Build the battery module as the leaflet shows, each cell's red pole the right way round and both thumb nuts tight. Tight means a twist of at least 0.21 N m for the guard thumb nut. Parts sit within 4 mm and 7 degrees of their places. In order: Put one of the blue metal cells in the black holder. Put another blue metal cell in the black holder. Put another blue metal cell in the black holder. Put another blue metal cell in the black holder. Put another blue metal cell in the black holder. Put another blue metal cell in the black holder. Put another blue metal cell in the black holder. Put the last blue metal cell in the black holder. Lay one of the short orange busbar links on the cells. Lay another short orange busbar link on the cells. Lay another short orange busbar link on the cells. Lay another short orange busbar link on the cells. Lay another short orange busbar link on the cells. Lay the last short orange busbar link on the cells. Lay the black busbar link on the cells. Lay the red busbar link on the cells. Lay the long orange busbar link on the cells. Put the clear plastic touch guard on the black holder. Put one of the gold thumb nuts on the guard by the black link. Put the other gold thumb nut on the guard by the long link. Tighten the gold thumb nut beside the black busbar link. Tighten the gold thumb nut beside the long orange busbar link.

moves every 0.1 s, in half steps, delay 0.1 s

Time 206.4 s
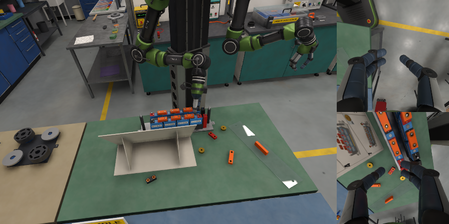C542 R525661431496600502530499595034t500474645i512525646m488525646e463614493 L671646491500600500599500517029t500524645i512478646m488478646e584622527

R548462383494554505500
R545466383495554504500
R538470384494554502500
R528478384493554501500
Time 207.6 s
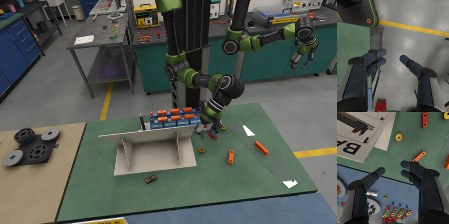C542 R527657381496600498591505540034t500474645i512525646m488525646e502622460 L671646491500600500599500517029t500524645i512478646m488478646e584622527

R419536426498552497500
R417536430498554497500
R415538434499554496500
R415540440498554497500
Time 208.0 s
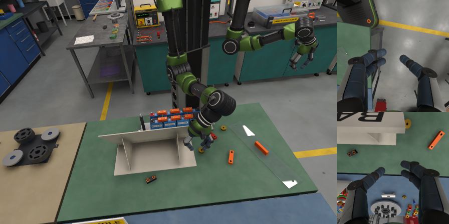C542 R515663369497600498599503514034t500474645i512525646m488525646e503620451 L671646491500600500599500517029t500524645i512478646m488478646e584622527

R412544447498552497500
R413546454496552498500
R413548464498552497500
R414548471498554497500
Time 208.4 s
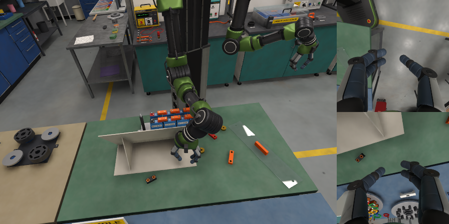C542 R502670361499600498599501486034t500474645i512525646m488525646e501618443 L671646491500600500599500517029t500524645i512478646m488478646e584622527

R413550479498554497500
R412550485499554498500
R413550492499554498500
R415546498499554498500
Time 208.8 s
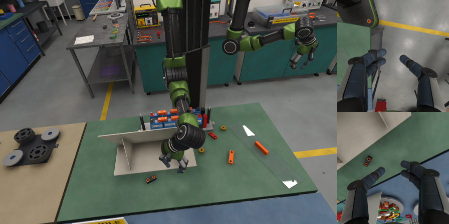C542 R489678357500600498591499458034t500474645i512525646m488525646e497616437 L671646491500600500599500517029t500524645i512478646m488478646e584622527

R416544503499552498500
R418540509499552498500
R421538513500552500500
R425538518502554499500
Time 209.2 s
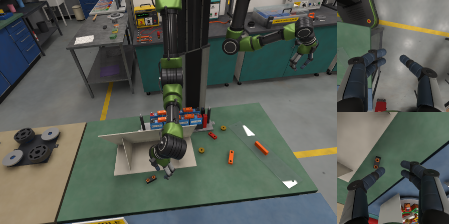C542 R477685357500600497576498435034t500474645i512525646m488525646e493614432 L671646491500600500599500517029t500524645i512478646m488478646e584622527

R432544520503550498500
R442550520503546498500
R458556521504536499500
R473556514503526500500
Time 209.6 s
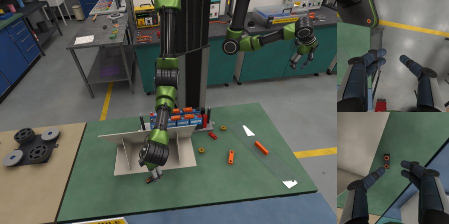C542 R466692360501600499556499417034t500474645i512525646m488525646e488612428 L671646491500600500599500517029t500524645i512478646m488478646e584622527

R486546511
R494530505
R498516504
hold
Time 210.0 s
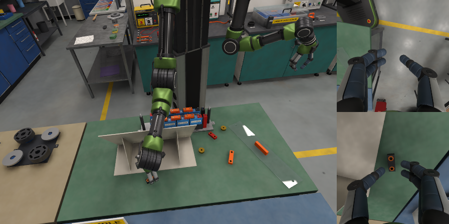C542 R464699361500600500549500413034t500474645i512525646m488525646e486610425 L671646491500600500599500517029t500524645i512478646m488478646e584622527

hold
R501498502500500500500
hold
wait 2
R500498503
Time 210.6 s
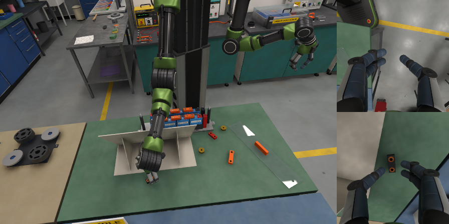C542 R464699362500600500549500413034t500474645i512525646m488525646e486610424 L671646491500600500599500517029t500524645i512478646m488478646e584622527

hold
R498498504
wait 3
R498508504
R497520505500502500500t500503500i500496500m500496500
R497534505t500504500
R497544505t500504500i500495500m500496500
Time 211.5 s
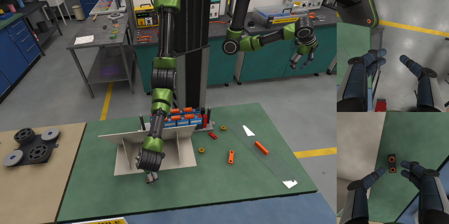C542 R463701362500600500549500413031t500475645i512523646m488523646e486609423 L671646491500600500599500517029t500524645i512478646m488478646e584622527

R498542504t500504500i500495500m500496500
R498532504t500504500i500496500m500496500
Rt500504500i500495500m500496500
R500506503t500504500i500495500m500496500
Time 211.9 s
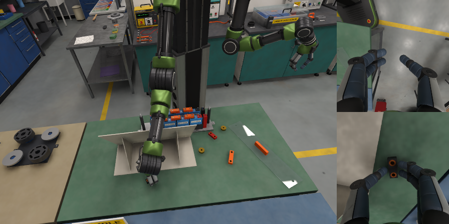C542 R463707362500600500548500412021t500480645i512518646m488519646e485606419 L671646491500600500599500517029t500524645i512478646m488478646e584622527

Rt500504500i500495500m500496500
Rt500499500i500501500m500499500
Rt500505498i500496498m500496498
Rt500511496i500491497m500492497
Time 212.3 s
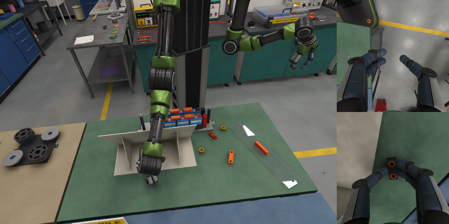C542 R463708362500600500548500412018t500481646i512517647m488517647e485606419 L671646491500600500599500517029t500524645i512478646m488478646e584622527

Rt500516493i500487495m500489495
R501490502m500489496
R504478499500496500500
R513452497501488502500
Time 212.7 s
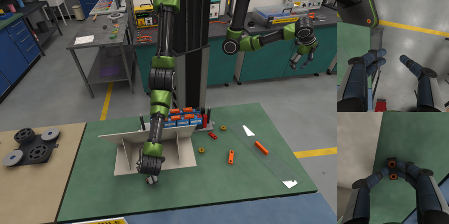C542 R463708362500600500548500412015t500484644i512515646m488516646e485607420 L671646491500600500599500517029t500524645i512478646m488478646e584622527

R523428494503478500500t500514495
R539414495503466500500m500488496
R553410496504456499500
R564416498504450499500
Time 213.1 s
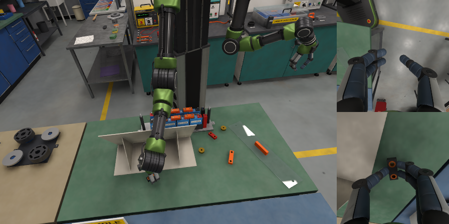C542 R467698361500600501558501419015t500484644i512515646m488516646e489611427 L671646491500600500599500517029t500524645i512478646m488478646e584622527

R570424498504448499500
R574432500502446499500
R576436504502446499500
R579440507502444499500
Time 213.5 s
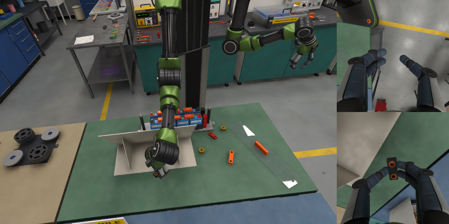C542 R477686360500600503578502438015t500484645i512515646m488516646e494615434 L671646491500600500599500517029t500524645i512478646m488478646e584622527

R581442510503444498500
R584442513504444499500
R586444516504446499500
R589446519504446499500
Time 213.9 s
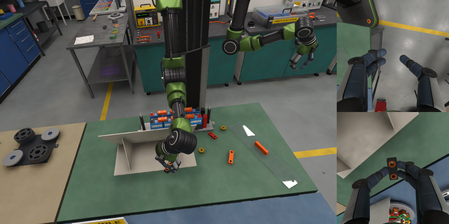C542 R490678362499600504593502463015t500484645i512515646m488516646e499617439 L671646491500600500599500517029t500524645i512478646m488478646e584622527

R588450525503446498500
R589452532503446498500
R588454538503444498500
R587460546503444498500
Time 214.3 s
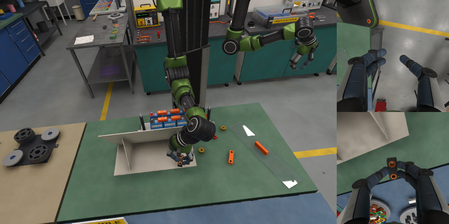C542 R503670365499600506600502491015t500484645i512515646m488516646e502619445 L671646491500600500599500517029t500524645i512478646m488478646e584622527

R586466552505444496500
R584474561505446496500
R580480567502446496500
R578486574502446496500
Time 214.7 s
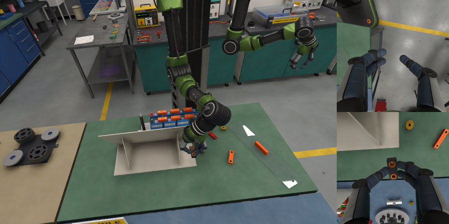C542 R517665373498600507598501520015t500484645i512515646m488516646e503621453 L671646491500600500599500517029t500524645i512478646m488478646e584622527

R575490579500446497500
R571494584500446497500
R565498589499444496500
R554500595501444494500
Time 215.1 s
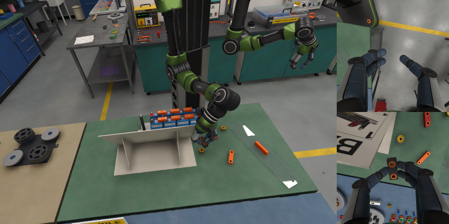C542 R528663384497600507588500547015t500484645i512515646m488516646e500622463 L671646491500600500599500517029t500524645i512478646m488478646e584622527

R545500602501444494500
R532500609501446494500
R520498616501446494500
R509498622499446496500
